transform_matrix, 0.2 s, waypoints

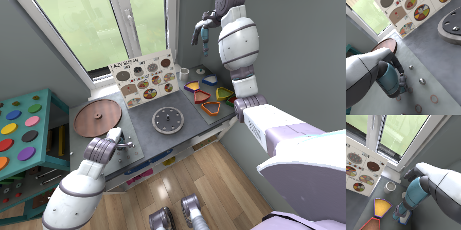R 809 -437 323, -1 0 -100, 100 0 -1, 119, tips 21 -14 152, 30 130 154, 6 130 155. L 532 158 17, 0 1 -100, -100 0 0, 3, tips 24 -40 133, 27 -73 135, 9 -54 86. Base. Head -22 56. Camera 202 -26 673, 51 -20 -83, -37 -93 0
right matrix: -0.001 1.000 -0.006 0.809 1.000 0.001 -0.004 -0.437 -0.004 -0.006 -1.000 0.323; gripper: 0.119; thumb: 0.021 -0.014 0.152; index: 0.030 0.130 0.154; middle: 0.006 0.130 0.155
left matrix: 0.000 -1.000 -0.003 0.532 -1.000 0.000 0.011 0.158 -0.011 0.003 -1.000 0.017; gripper: 0.003; thumb: 0.024 -0.040 0.133; index: 0.027 -0.073 0.135; middle: 0.009 -0.054 0.086
base: 0.000 0.000 0.000
head: -0.376 0.986

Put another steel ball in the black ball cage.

right matrix: -0.001 1.000 -0.006 0.808 1.000 0.001 -0.004 -0.437 -0.004 -0.006 -1.000 0.323
left matrix: 0.000 -1.000 -0.004 0.533 -1.000 0.000 0.011 0.132 -0.011 0.004 -1.000 0.037; gripper: 0.000; thumb: 0.025 -0.042 0.133; index: 0.027 -0.070 0.134
head: -0.373 0.986
